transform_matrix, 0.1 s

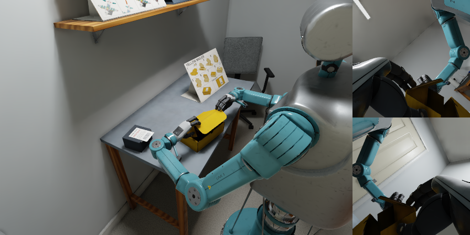R 456 -102 142, 5 87 -48, -13 48 87, 36, tips 14 22 124, 22 75 125, 4 72 125. L 452 97 140, 6 -87 -48, 11 49 -87, 45, tips 14 -16 124, 22 -76 126, 4 -75 125. Base. Camera -21 625 734, 61 -53 -60, -68 -73 -5
right matrix: -0.991 -0.128 0.048 0.456 -0.020 0.485 0.874 -0.102 -0.135 0.865 -0.483 0.142; gripper: 0.036; thumb: 0.014 0.022 0.124; index: 0.022 0.075 0.125; middle: 0.004 0.072 0.125
left matrix: -0.992 0.115 0.058 0.452 0.005 0.487 -0.873 0.097 -0.128 -0.866 -0.484 0.140; gripper: 0.045; thumb: 0.014 -0.016 0.124; index: 0.022 -0.076 0.126; middle: 0.004 -0.075 0.125
base: 0.000 0.000 0.000

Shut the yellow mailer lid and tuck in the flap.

right matrix: -0.991 -0.137 -0.013 0.447 -0.095 0.613 0.784 -0.104 -0.099 0.778 -0.621 0.130; gripper: 0.039; thumb: 0.014 0.020 0.124; index: 0.022 0.076 0.125; middle: 0.004 0.075 0.125
left matrix: -0.992 0.127 -0.006 0.444 0.084 0.619 -0.781 0.101 -0.095 -0.775 -0.624 0.129; gripper: 0.042; thumb: 0.015 -0.018 0.124; index: 0.022 -0.075 0.126
